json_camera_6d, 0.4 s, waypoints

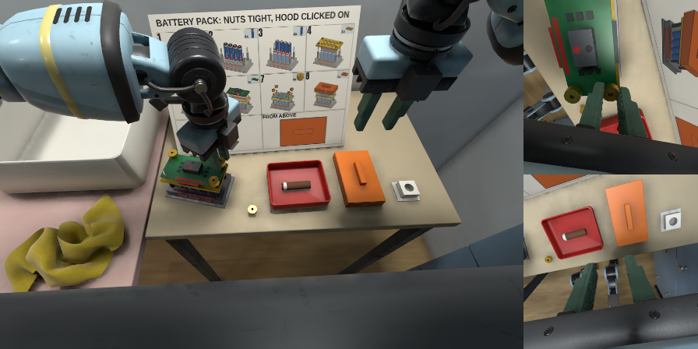R 176 -83 379, -1 53 85, 100 -4 3, 35. L -85 -31 495, 0 53 85, 51 -73 45, 18. Base. Head -3 58. Camera 1296, 0 -54 -84
{"right": {"position": [0.176, -0.083, 0.379], "rotation": [-0.055, -0.847, 0.529, 0.998, -0.044, 0.035], "gripper": 0.035}, "left": {"position": [-0.085, -0.031, 0.495], "rotation": [-0.862, -0.429, 0.270, 0.507, -0.734, 0.452], "gripper": 0.018}, "base": [0.000, 0.000, 0.000], "head": [-0.050, 1.006]}

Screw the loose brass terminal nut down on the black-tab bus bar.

{"right": {"position": [0.176, -0.083, 0.379], "rotation": [-0.055, -0.847, 0.529, 0.998, -0.043, 0.035], "gripper": 0.035}, "left": {"position": [-0.085, -0.031, 0.495], "rotation": [-0.108, -0.846, 0.523, 0.994, -0.091, 0.059], "gripper": 0.012}, "base": [0.000, 0.000, 0.000], "head": [-0.050, 1.004]}
